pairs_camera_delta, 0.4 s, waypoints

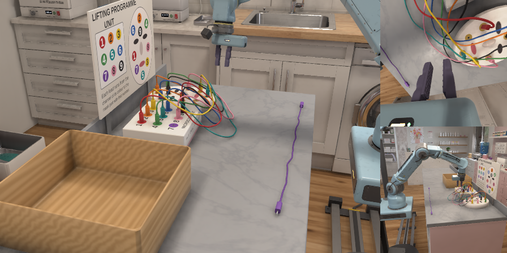R 93 -206 1266, -9 97 24, -92 -18 36, 20. Base. Camera 554, 0 -90 -44

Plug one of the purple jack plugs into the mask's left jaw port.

position x=+143 y=-1 z=+29 rotation rx=+21.9 ry=+2.0 rz=-9.4
